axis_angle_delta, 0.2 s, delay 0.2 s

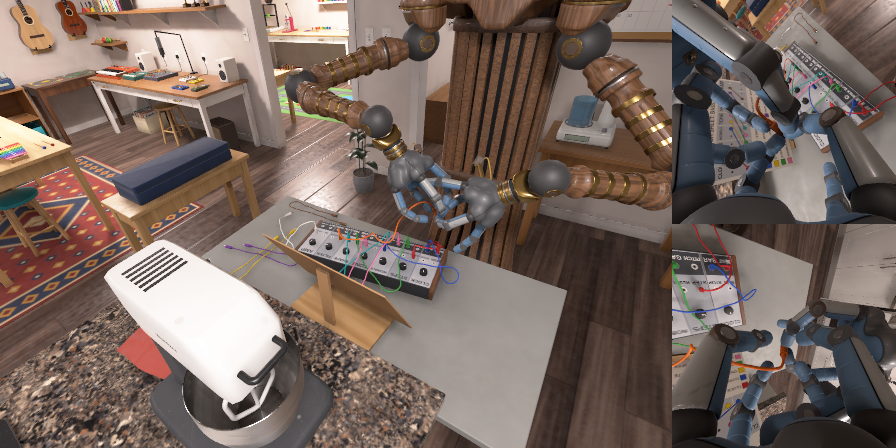R 573 42 325, -9 57 -82, 62 68 41, 52, tips 0 -36 179, 36 0 178, 0 36 178, -36 0 179. L 572 55 301, 12 -81 -58, -99 -15 0, 3, tips 0 11 163, 116 0 177, 0 -11 163, -115 0 177. Base. Camera 1343 325 879, -62 -51 -59, -58 81 -9

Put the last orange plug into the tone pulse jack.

right position: 0.2 -0.1 0.1; gripper: 4.4; thumb: 0.0 0.5 0.0; index: -0.4 0.0 0.0; middle: 0.0 -0.4 0.0; ring: 0.5 0.0 0.0
left position: 0.0 -0.1 0.0; gripper: 0.0; thumb: 0.0 -2.4 -2.4; index: 0.0 0.0 0.0; middle: 0.0 3.6 -3.9; ring: 0.0 0.0 0.0
base: 0.0 0.0 0.0
